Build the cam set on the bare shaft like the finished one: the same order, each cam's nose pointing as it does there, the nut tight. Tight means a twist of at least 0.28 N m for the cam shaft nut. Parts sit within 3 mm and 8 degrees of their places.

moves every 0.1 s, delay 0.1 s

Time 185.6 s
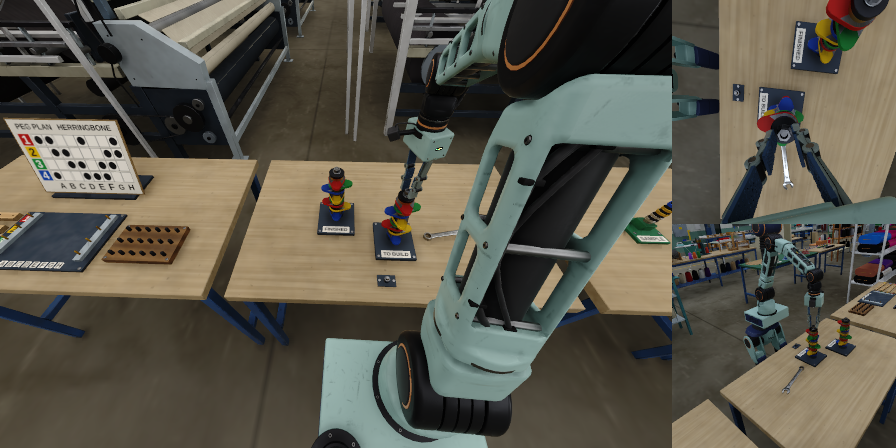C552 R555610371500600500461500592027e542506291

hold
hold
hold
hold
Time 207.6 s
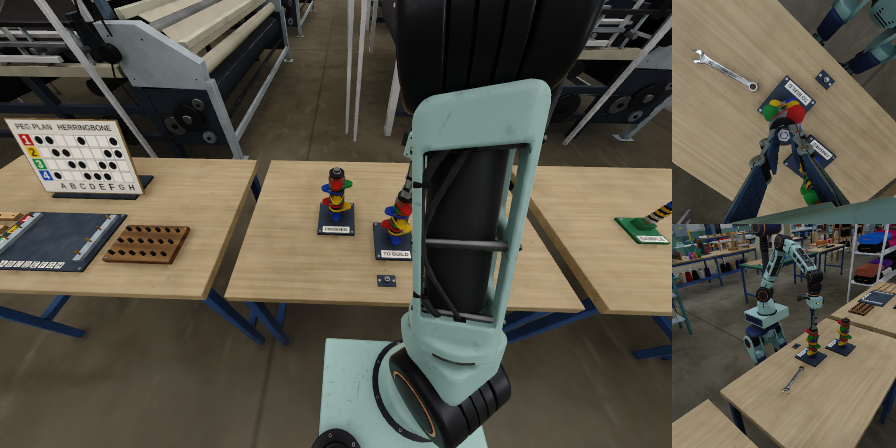C552 R555612371500600500439500421018e524509295

R500501500500509500500
hold
hold
R501501500500502500515
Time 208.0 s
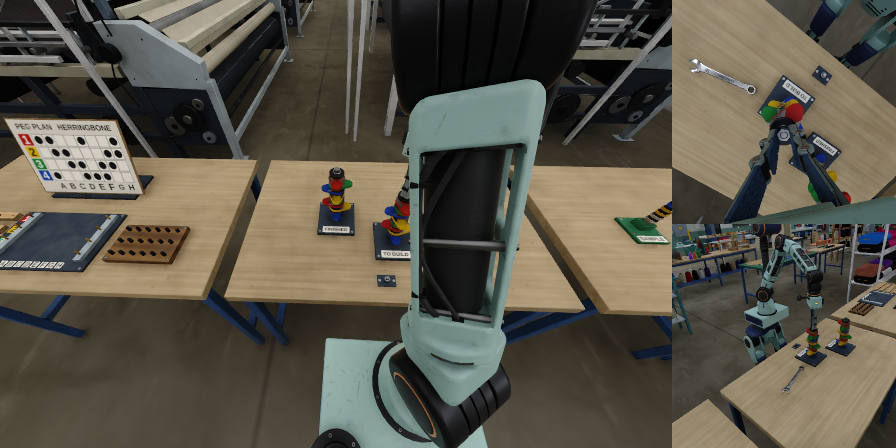C552 R555612371500600500434500425019e524509295

hold
hold
hold
R499498500500501500503
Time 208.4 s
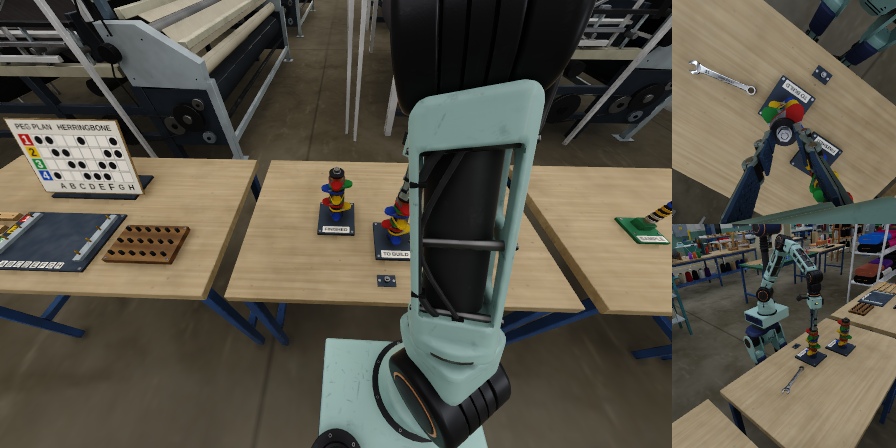C552 R555612371500600500433500426034e524509295

R499492499
R500484499500500500529
R500473496
R499464491500500500540
